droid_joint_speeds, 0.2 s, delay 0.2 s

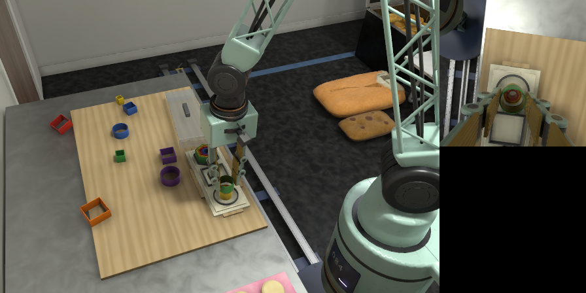R joints 35 16 142 0 22 55, 391 -254 100, 0 0 -100, 100 0 0, 43. Torso joints 23. Base. Camera 684 443 925, -27 -68 -68, -93 35 1

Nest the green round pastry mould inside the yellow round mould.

[0.01, 0.10, 0.05, 0.00, -0.15, -0.01, 0.81, 0.000, 0.000, 0.000, 0.00]
